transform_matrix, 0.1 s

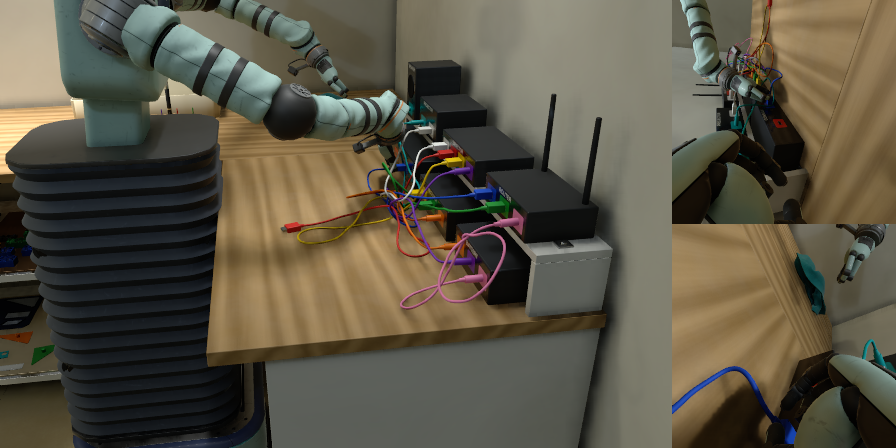R 563 6 32, 29 10 -95, 0 99 11, 7, tips 14 25 91, 15 54 92, 5 36 62. L 509 347 118, 61 5 -79, -9 100 0, 8, tips 14 -25 90, 15 -54 92, 6 -37 62. Base. Camera 258 -1318 531, 12 90 -43, 99 -14 -2
right matrix: -0.956 -0.005 0.292 0.563 0.026 0.994 0.103 0.006 -0.291 0.106 -0.951 0.032; gripper: 0.007; thumb: 0.014 0.025 0.091; index: 0.015 0.054 0.092; middle: 0.005 0.036 0.062
left matrix: -0.787 -0.091 0.610 0.509 -0.073 0.996 0.055 0.347 -0.613 -0.002 -0.790 0.118; gripper: 0.008; thumb: 0.014 -0.025 0.090; index: 0.015 -0.054 0.092; middle: 0.006 -0.037 0.062
base: 0.000 0.000 0.000

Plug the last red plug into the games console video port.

right matrix: -0.956 -0.005 0.293 0.562 0.026 0.994 0.102 0.006 -0.292 0.105 -0.951 0.026; gripper: 0.008
left matrix: -0.787 -0.091 0.610 0.509 -0.072 0.996 0.055 0.347 -0.613 0.000 -0.790 0.118; gripper: 0.007
